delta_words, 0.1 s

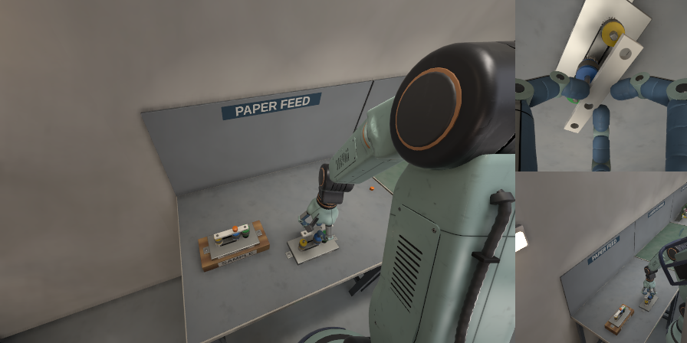R 204 605 368, -1 100 1, -35 -1 94, 23, tips 0 -21 132, 17 9 132, -16 9 131. Base. Camera 1571, 0 67 74, 100 0 0

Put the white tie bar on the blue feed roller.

R right 1 down 8 near 2 tipaway 0 close 4t500504499i500497500m500497499 B500500500
